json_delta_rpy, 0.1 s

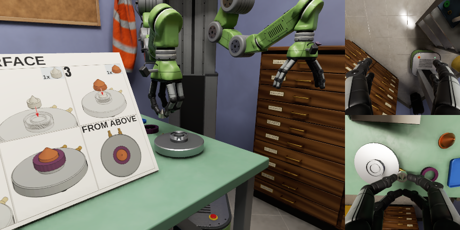R 567 -65 93, -1 0 -100, -64 -77 1, 19, tips 18 -18 146, 18 17 146, -18 6 143, -18 -6 143. L 359 391 145, 0 0 -100, 0 -100 0, 126, tips 18 74 147, 18 -74 147, -18 -74 147, -18 74 147. Base. Camera 1264 26 270, -96 -10 -26, -10 99 -1

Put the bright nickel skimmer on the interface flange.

{"right": {"position": {"x": 14.9, "y": 15.1, "z": 0.2}, "grip": 0.03}}
